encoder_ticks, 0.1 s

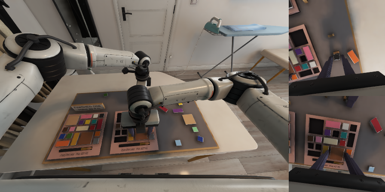R joints 78 11 -92 113 -102 91 -83, 307 16 841, 0 0 -100, 8 -100 0, 67. L joints 96 3 -116 66 -73 70 -36, 526 11 830, 0 0 -100, 100 -6 0, 36. Torso joints 339. Base. Head 0 50. Camera 147 0 1304, 64 0 -77, 0 -100 0
2935,2177,1006,3339,882,3082,1109,67,3142,2087,729,2798,1217,2839,1643,36,339,0,0,2048,2048,2616

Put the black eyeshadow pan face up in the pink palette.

2935,2177,1006,3339,882,3082,1109,72,3142,2087,729,2798,1218,2839,1643,18,339,0,0,2048,2048,2616
